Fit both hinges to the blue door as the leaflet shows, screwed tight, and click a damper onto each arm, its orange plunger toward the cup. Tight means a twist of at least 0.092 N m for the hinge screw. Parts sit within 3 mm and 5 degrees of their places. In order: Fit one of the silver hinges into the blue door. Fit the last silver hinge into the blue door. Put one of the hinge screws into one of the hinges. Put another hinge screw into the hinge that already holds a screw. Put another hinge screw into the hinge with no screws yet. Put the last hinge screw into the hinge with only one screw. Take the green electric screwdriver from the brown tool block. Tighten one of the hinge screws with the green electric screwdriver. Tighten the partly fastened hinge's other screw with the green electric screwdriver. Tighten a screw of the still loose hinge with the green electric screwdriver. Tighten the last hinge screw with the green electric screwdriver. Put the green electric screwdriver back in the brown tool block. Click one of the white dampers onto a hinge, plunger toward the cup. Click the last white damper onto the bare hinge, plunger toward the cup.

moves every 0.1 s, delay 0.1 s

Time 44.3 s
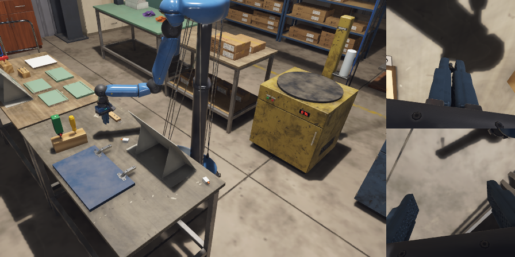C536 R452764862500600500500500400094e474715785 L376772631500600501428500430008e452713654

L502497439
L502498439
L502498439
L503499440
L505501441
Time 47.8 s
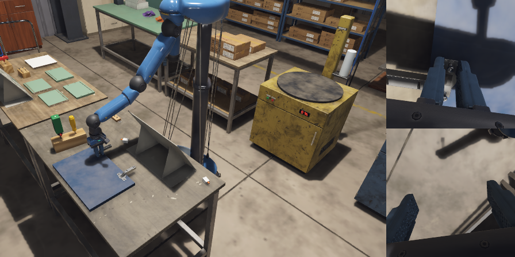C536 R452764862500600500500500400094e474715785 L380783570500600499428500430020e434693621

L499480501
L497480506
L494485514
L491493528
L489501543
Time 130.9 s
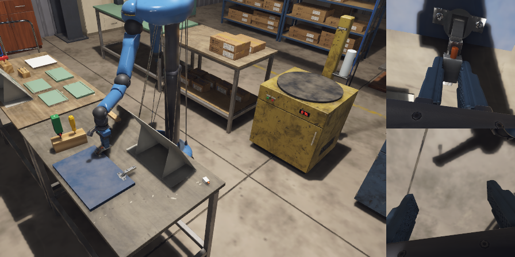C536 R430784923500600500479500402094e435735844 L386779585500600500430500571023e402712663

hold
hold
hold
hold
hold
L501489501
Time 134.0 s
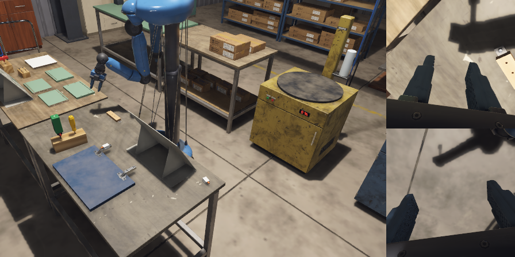C536 R430784924500600500479500402094e435735844 L345750705469595496593530479044e431734728

L518520560500533492500
L519520559499533491500
L518519559498532491500
L515518560498532492500
L512515561498533494500
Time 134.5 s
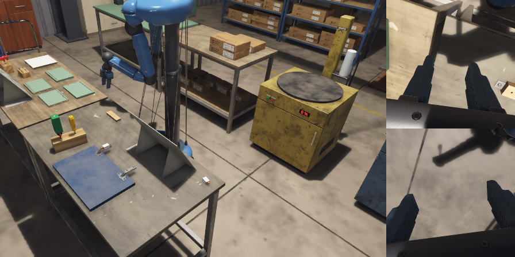C536 R430784923500600500479500402094e435735844 L355759734484599506571516432044e436733720

L508512561497532496500
L504509559498530499500
L500506555499528501500
L498503543500522501500
L498500529500514501500
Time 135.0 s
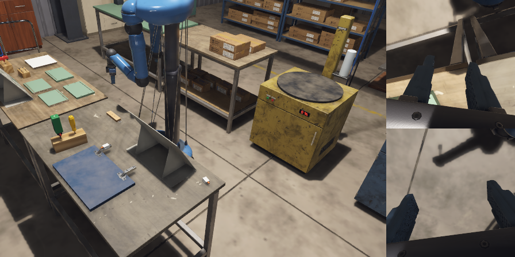C536 R430784923500600500479500402094e435735844 L358765766492600506523508403044e422736717

L499500515500507501500
hold
hold
hold
hold
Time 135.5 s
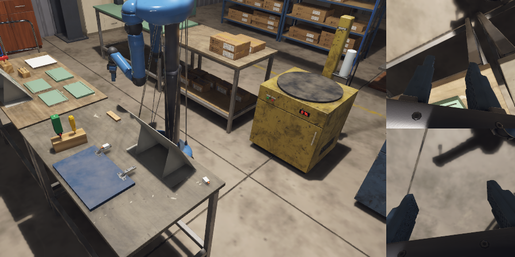C536 R430784923500600500479500402094e435735844 L358765774492599507509508401044e418736720

hold
B497501499
B493503499
B490504498
B486506497
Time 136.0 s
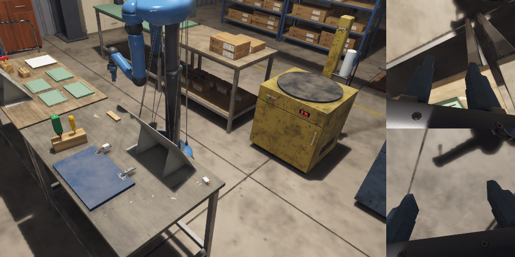C536 R432784923500600500479500402094e437735844 L359765773492599507509508401044e419736719

L501499499 B483507496
B479509496
B476510496
B473511495
B470512494
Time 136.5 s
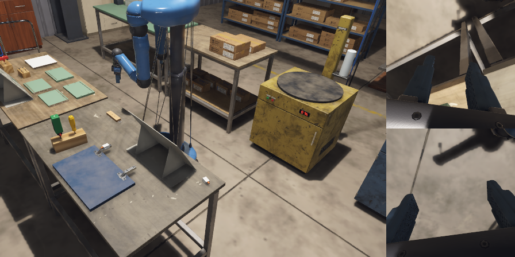C536 R444784916500600500478500403094e447735837 L369765767492599507508508401044e427736713

B467514493
B464516492
B461517492
B457518492
B455519491
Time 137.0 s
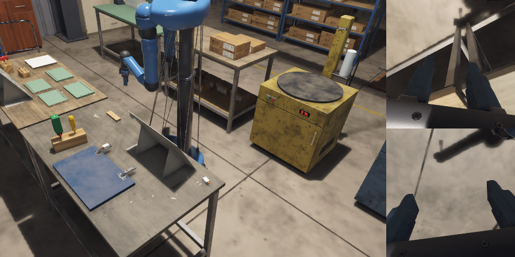C536 R465784903500600500475500403094e465735825 L387765757493599507505508400044e442736702

B452520490
B450521490
B448522489
B446523489
B443524488
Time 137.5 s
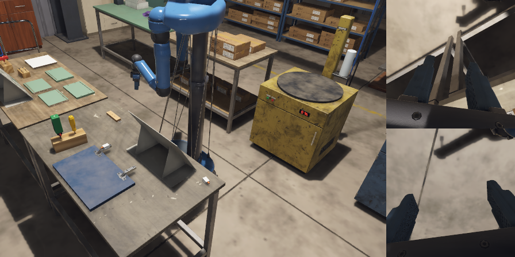C536 R495784885500600500471500404094e491735808 L411765742493599508501508400044e463736685

B441525488
B440526488
B439526488
B437527487
B435527487
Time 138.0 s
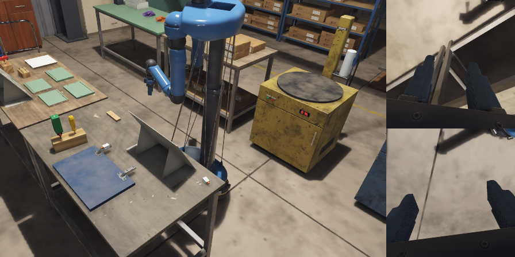C536 R530784862500600500467500406094e521735785 L438765723493599508496508400044e488736664

B434528487
B434528486
B433529486
B433529486
B432529486
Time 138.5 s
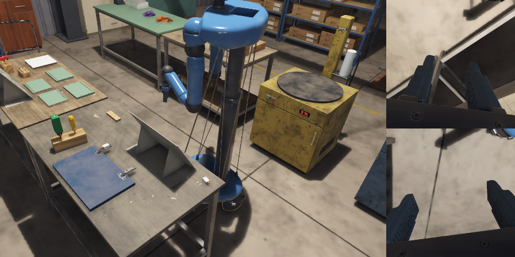C536 R567784834500600500462500408094e554735758 L468765700494599508491508401044e515736639

B432529486
B432529487
B432529487
B432529486
B433529486
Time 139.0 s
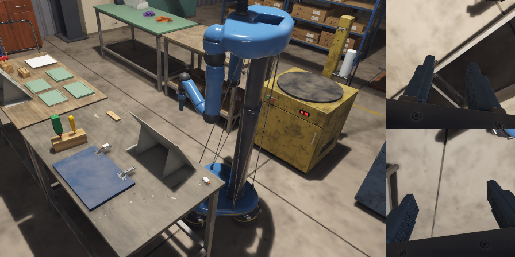C536 R603784803500600500457500410094e586735728 L498765675494599509486508401044e541736611

B434528486
B435527487
B436527487
B438527487
B439526487
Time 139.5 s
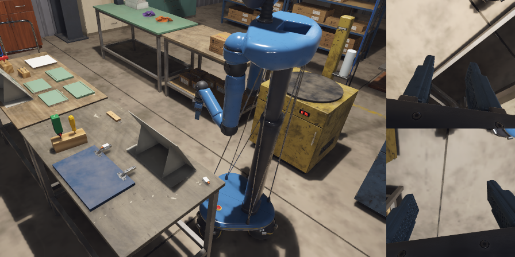C536 R636784772500600500452500412094e616735697 L524765649494599509481508402044e564736583

B440525488
B441525489
B444524489
B446523489
B448522489
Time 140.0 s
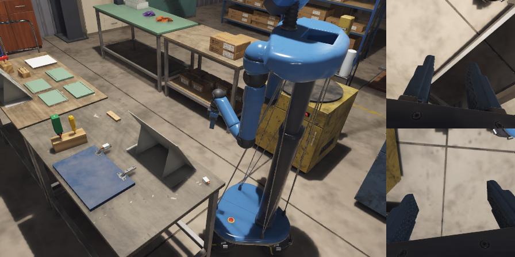C536 R667784740500600500448500415094e646735663 L549765623495599509476508403044e588736552

B451521490
B454520490
B456519491
B458517492
B461516492
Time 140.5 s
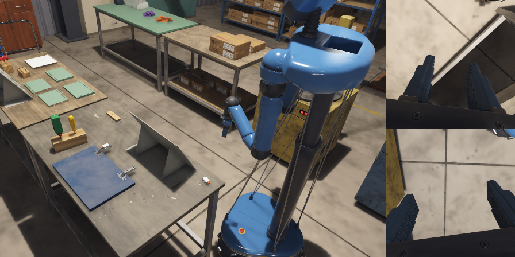C536 R688784716500600500445500417094e664735640 L566765603495599510472508404044e602736531

B464515492
B467514493
B471512495
B474511495
B477510495
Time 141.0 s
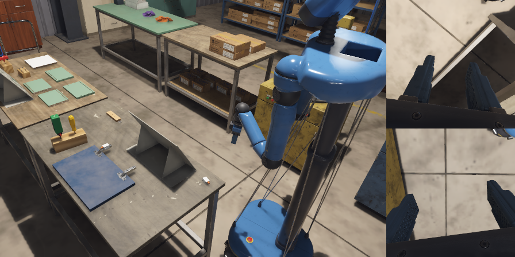C536 R701784700500600500443500418094e675735627 L577765590495599510470508405044e610736519

B480508496
B484506497
B488505497
B491504498
B494503499
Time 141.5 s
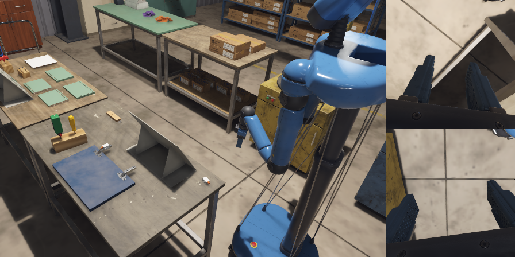C536 R709784691500600500442500419094e681735617 L583765583495599510469508405044e616736510

hold
hold
hold
hold
hold
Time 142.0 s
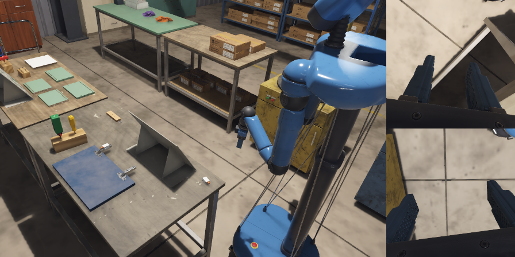C536 R709784690500600500442500419094e682735615 L583765582496599510469508405044e616736509

hold
hold
B500501499
B498505496
B496510492
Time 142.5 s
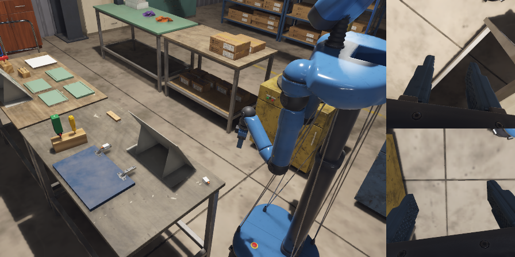C536 R709784690500600500442500419094e682735615 L583765582496599510469508405044e616736509

B494515488
B492520483
B490525479
B488530476
B487534472
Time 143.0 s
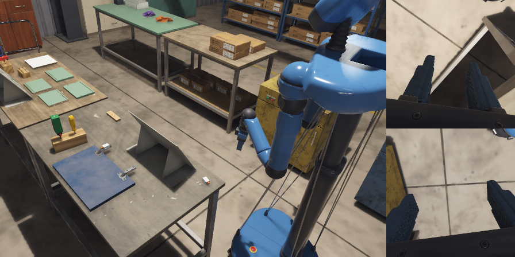C536 R716784673500600500436500423094e684735601 L582765575496599510462508408044e610736499

B486537469
B485540466
B483544464
B482547461
B482549459
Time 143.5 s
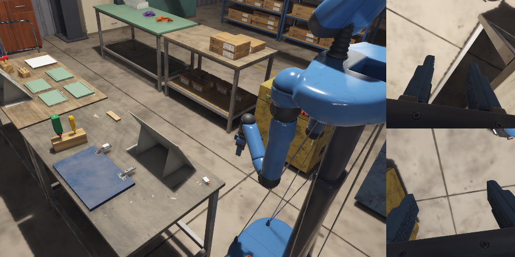C536 R725784645500600500427500431094e684735580 L580765563497599510451508413044e600736486

B481551458
B481552457
B481552456
B481553456
B480553457
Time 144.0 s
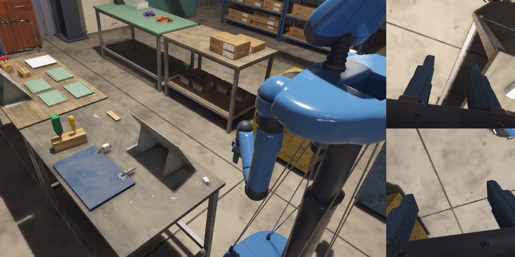C536 R731784604500600500417500444094e681735547 L575765547499599511438508422044e583736469

B481551457
B481550458
B482548460
B483546462
B484543464
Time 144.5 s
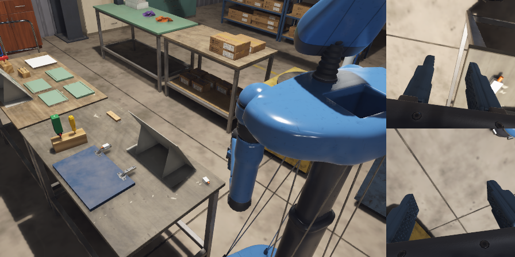C536 R731784564500600500409500458094e671735515 L567765532501599511426508433044e562736454

B484540467
B486536470
B488532473
B489528476
B490524480
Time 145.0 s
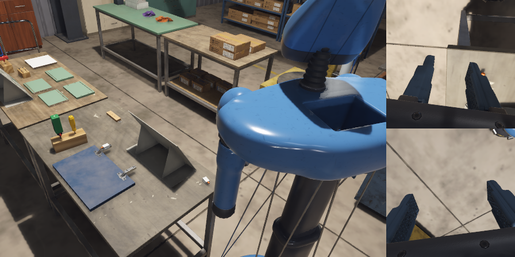C536 R726784533500600500405500470094e659735489 L560765522502599510418508443044e542736444

B492519484
B495514489
B497508493
B498503497
hold
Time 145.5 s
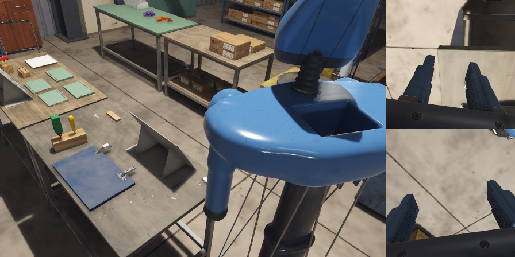C536 R723783523500600500403500474094e656735483 L557765519503599510416508446044e537736442

hold
hold
hold
hold
L489503503499500500500
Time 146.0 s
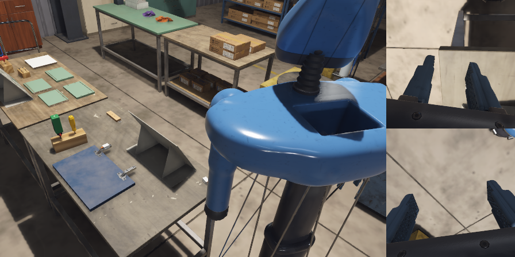C536 R724784524500600500403500474094e656735483 L558765519503599510416508446044e537736442

L478505507498500501500
L466505511497500501500
L457506513497500501500
L461512512497500501500
L471520508496500502500
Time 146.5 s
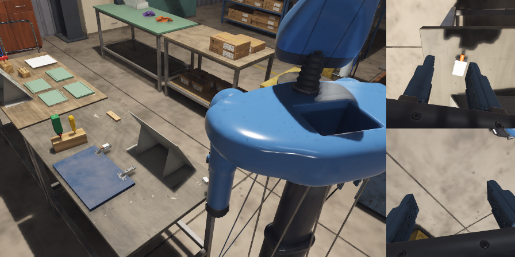C536 R724784524500600500403500474094e656735483 L541768524502600506416505446044e538736445

L484522504496500502500
L494519501497500501500
L498510499
hold
L500500500
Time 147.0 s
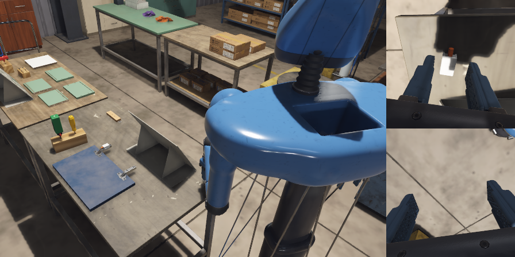C536 R724784524500600500403500474094e656735483 L535777526500600500416500446044e538736448

hold
L500501501
L497504506
L495509510499500500500
L496515508
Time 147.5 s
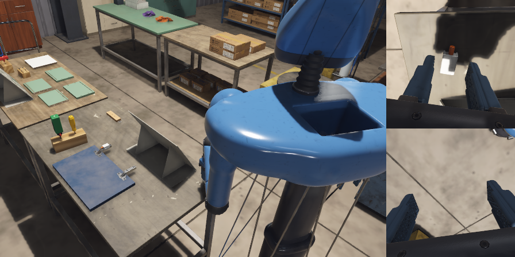C536 R724784524500600500403500474094e656735483 L534779528500600500416500446044e538736449

L498519505
L499519502
L499515500
L500508499
hold
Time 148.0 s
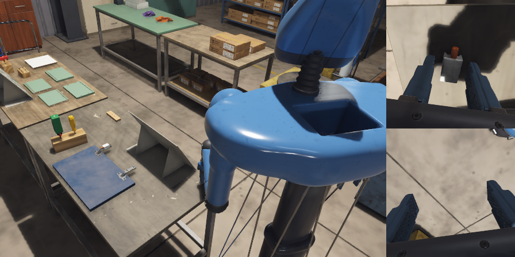C536 R724784524500600500403500474094e656735483 L533788530500600499416500446044e538736451

hold
L500500500500500500460
L500500500500500500460
L500499500500500500460
hold
L500500500500500500471
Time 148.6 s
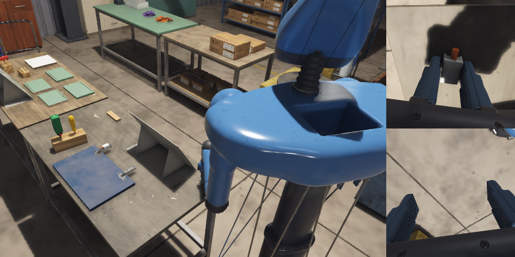C536 R724784524500600500403500474094e656735483 L534788530500600499416500446024e538736450

hold
hold
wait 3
L499490499500502500500
L497481496500504500500
L489478485500508500500
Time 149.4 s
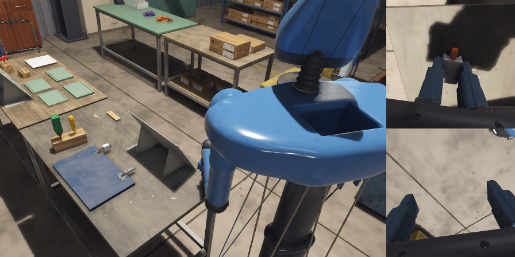C536 R724784524500600500403500474094e656735483 L533785529500600500415500448023e538736450

L479479472500512500500
L468483464500516500500
L458488462500519501500
L449492466500520501500
L444494474499520501500
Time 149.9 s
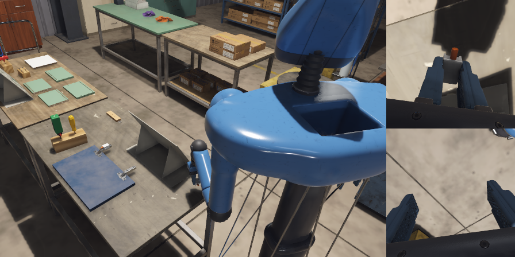C536 R724784523500600500403500474094e656735483 L514775511501600501403501477023e541736439

L440496485499520501500
L438497495499520501500
L437497505500520501500
L437496513500520501500
L439495519500520501500
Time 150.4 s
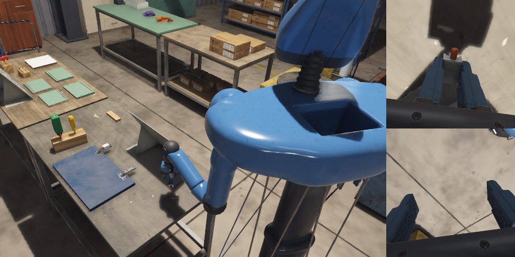C536 R724784524500600500403500474094e656735483 L484773509501600500401501511023e536736449

L441495524500520501500
L442496529500520501500
L443496532500520501500
L445495534500520501500
L447496535500519501500
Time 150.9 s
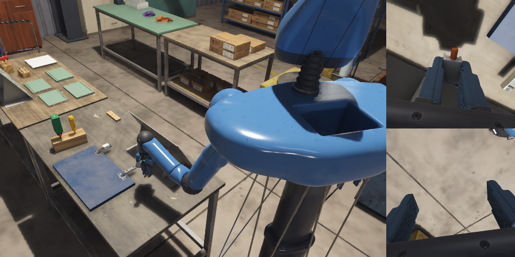C536 R724784524500600500403500474094e656735483 L453771523500600500412501547023e513730469

L451498535501518501500
L456500532501517501500
L468504524500513501500
L481506515500509501500
L491504507
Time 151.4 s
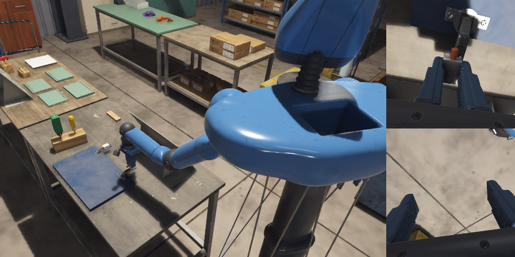C536 R723784524500600500403500474094e656735483 L431773540500600499431501572023e491711487

L497500502501501500500
hold
hold
hold
L500500501
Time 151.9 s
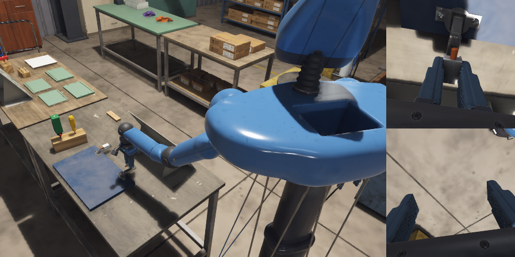C536 R724784524500600500403500474094e656735483 L430773540500600500431500573023e490710488

L500503501
L500508500
L499511500
L499510500
L499509500
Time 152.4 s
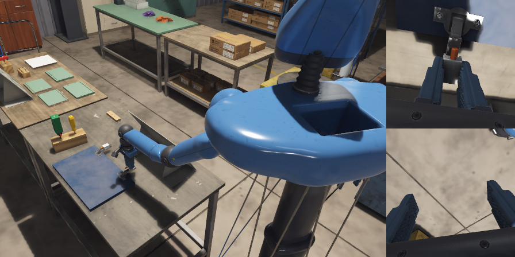C536 R724784524500600500403500474094e656735483 L430777540500600500431500573023e490710488

L500508500
L500507500
L500506500
L500507500
L500510500
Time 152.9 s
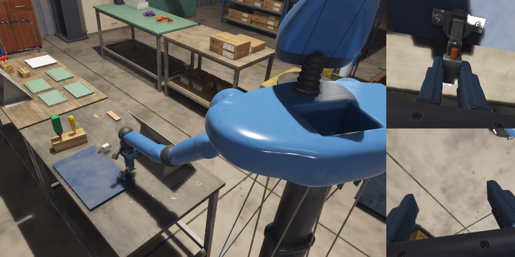C536 R724784523500600500403500474094e656735483 L429779540500600500431500573023e489709489

L500512500
L500515500
L500516500
hold
hold
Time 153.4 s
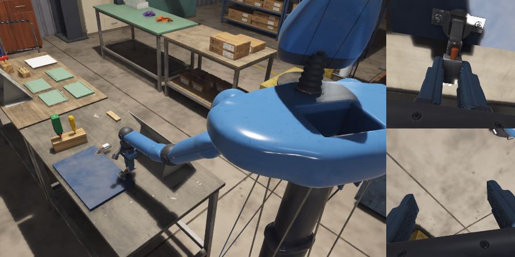C536 R724784523500600500403500474094e656735483 L429779540500600501431499573023e488708489

hold
L500519500
L500521500
L500521500500500500500
hold
hold
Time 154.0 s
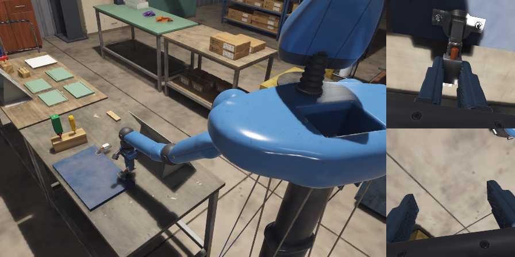C536 R725784523499600500403500474094e656735483 L429780540499600500431499573023e488708489

L500514500
L500508500
L500503500
L500499501
L500498501
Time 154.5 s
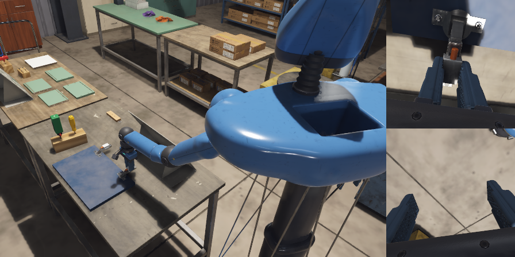C536 R723784524500600500403500474094e656735483 L429780540499600500431499573023e490710488

hold
hold
L500499500500500499521
L500500500
hold
hold
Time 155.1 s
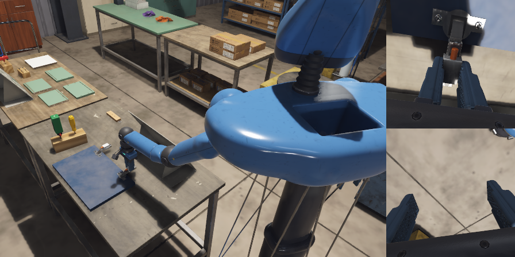C536 R724784524500600500403500474094e656735483 L429780540499600500431499573023e490710488

hold
hold
hold
hold
hold
hold
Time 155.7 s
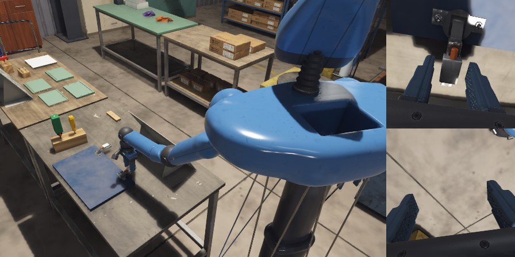C536 R724784524500600500403500474094e656735483 L429780540500600500431500573044e489709488

L501501501
hold
hold
hold
R501489500501500498500 L500488499
R502477499502500495500 L500475499
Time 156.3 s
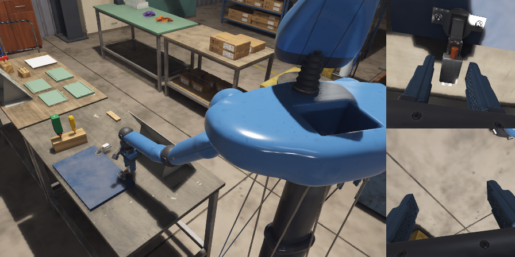C536 R724784524500600500403500474094e656735483 L430780540500600500431500573044e489709489

R503463496504500492500 L500463498501500502500
R504454492505500490500 L501454495502500503500
R507453484505500490500 L504454485502500503500
R509458479505500490500 L506460477502500503500
R508468483504500492500 L506470479502501502500
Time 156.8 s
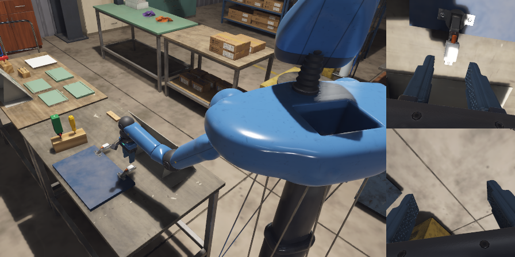C536 R726764520515599507405516474094e652735480 L430760537496600503431495573044e493714485

R505479489502500495500 L504479486501501501500
R502490495 L502490494
hold
hold
L500500500
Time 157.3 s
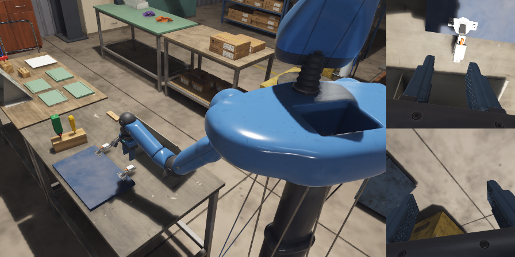C536 R728753515523597511407526475094e651736479 L432750531494600505432492573044e495717481

hold
hold
hold
hold
hold
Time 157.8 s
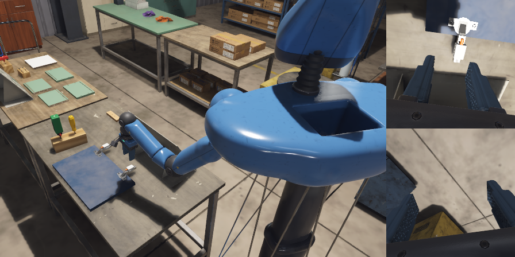C536 R728754515523597511407525475094e651736479 L432750531494600505432492573044e495717481

hold
hold
hold
hold
hold
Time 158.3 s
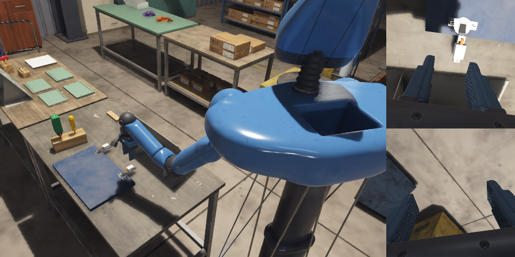C536 R728754515523597511407525475094e651736479 L432750531494600505432492573044e495717481

hold
hold
hold
hold
hold
